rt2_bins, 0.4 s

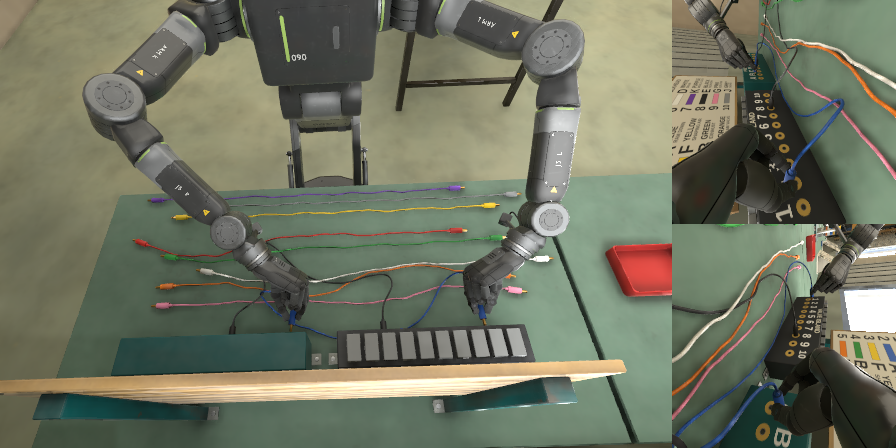R 630 -74 82, 72 -2 -69, 4 100 2, 2, tips 14 35 124, 16 59 125, 7 45 63, -10 42 56, -22 42 51. L 634 327 80, 72 0 -69, -2 100 -2, 3, tips 15 -33 125, 16 -57 126, 6 -45 62, -10 -43 56, -22 -41 51. Base. Camera 832 32 809, -50 -1 -87, 4 100 -3

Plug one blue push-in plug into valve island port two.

0 131 131 120 129 128 134 255 128 128 128 128 128 128 128 128 128 128 128 128 128 128 128 131 126 120 128 128 121 254 128 128 128 128 128 128 128 128 128 128 128 128 128 128 128 128 128 128
